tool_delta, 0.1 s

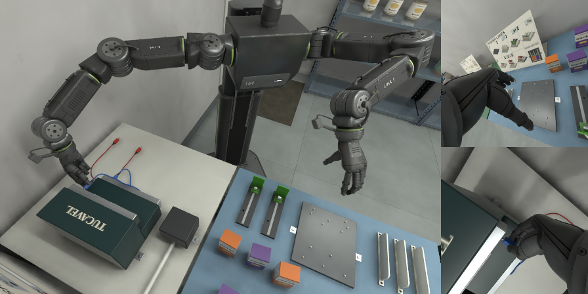R -393 668 391, 68 58 -45, -53 81 24, 6, tips 12 32 103, 18 50 104, 5 50 104, -9 36 47, -18 35 43. L 352 516 348, 0 100 0, -24 0 97, 81, tips 13 10 103, 18 -89 104, 3 -90 105, -11 -90 102, -24 -88 86. Base. Camera 800, 5 76 65, 100 -6 0

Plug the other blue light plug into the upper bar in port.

R504500501500500499494t505533481i499482492m500482490r500500500l501499501 L500500500 B500500500
